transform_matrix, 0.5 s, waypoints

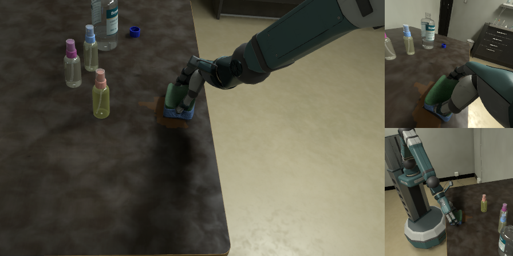R 675 -143 24, 34 33 -88, 66 -75 -3, 68, tips 16 4 124, 21 86 125, 4 87 125. Camera 238 448 621, 40 -61 -68, -76 -64 12
matrix: 0.677 0.655 0.336 0.675 0.568 -0.755 0.329 -0.143 0.469 -0.032 -0.883 0.024; gripper: 0.068; thumb: 0.016 0.004 0.124; index: 0.021 0.086 0.125; middle: 0.004 0.087 0.125

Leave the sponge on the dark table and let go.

matrix: 0.656 0.680 0.327 0.679 0.593 -0.732 0.335 -0.122 0.467 -0.026 -0.884 0.022; gripper: 0.052; thumb: 0.015 0.012 0.124; index: 0.021 0.082 0.125; middle: 0.004 0.084 0.125
